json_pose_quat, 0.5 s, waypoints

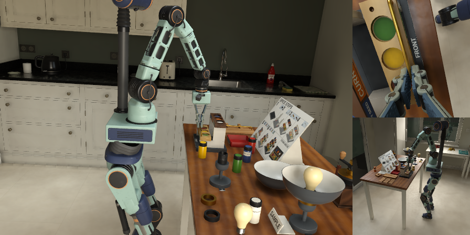R 333 214 107, 4 0 -100, -100 0 -4, 4. Base. Camera 144 -1405 624, 3 96 -29, 100 -2 6
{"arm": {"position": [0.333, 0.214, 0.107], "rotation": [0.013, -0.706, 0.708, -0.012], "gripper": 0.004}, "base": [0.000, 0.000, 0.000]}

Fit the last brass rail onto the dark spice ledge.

{"arm": {"position": [0.333, 0.214, 0.106], "gripper": 0.022}}
